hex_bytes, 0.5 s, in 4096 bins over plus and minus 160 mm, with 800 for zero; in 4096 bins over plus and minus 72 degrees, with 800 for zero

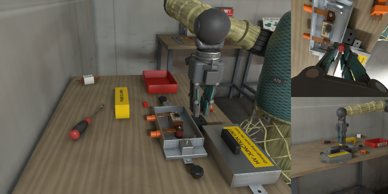R 167 300 544, 0 100 -1, 99 0 12, 18. Base. Camera 409, 1 44 90, 100 -2 0

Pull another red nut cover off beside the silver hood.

9A8D15933800800800EB6800800800
